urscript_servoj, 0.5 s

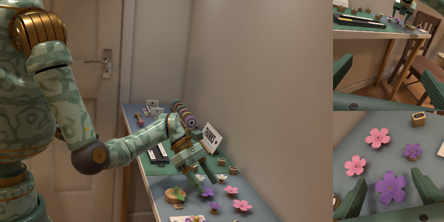R joints 17 23 -15 95 16 -113 -63, 474 -437 842, 26 -69 -68, -94 -35 0, 71. L joints -15 28 -25 100 133 -46 82, 296 72 814, 41 -91 -12, -90 -42 9, 110. Torso joints 361. Base. Camera -170 -1102 1353, 55 78 -31, 83 -55 9
servoj([0.2905, 0.4097, -0.2542, 1.6592, 0.2750, -1.9770, -1.0992]) # right
rq_move(90) # right
servoj([-0.2651, 0.4816, -0.4288, 1.7392, 2.3247, -0.7955, 1.4226]) # left
rq_move(0) # left
set_torso([0.361])
set_base([0.000, 0.000, 0.0000])

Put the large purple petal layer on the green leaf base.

servoj([0.2952, 0.4082, -0.2761, 1.6062, 0.2518, -1.9320, -1.0795]) # right
servoj([-0.2650, 0.4811, -0.4288, 1.7385, 2.3252, -0.7964, 1.4221]) # left
set_base([0.000, 0.000, -0.0001])
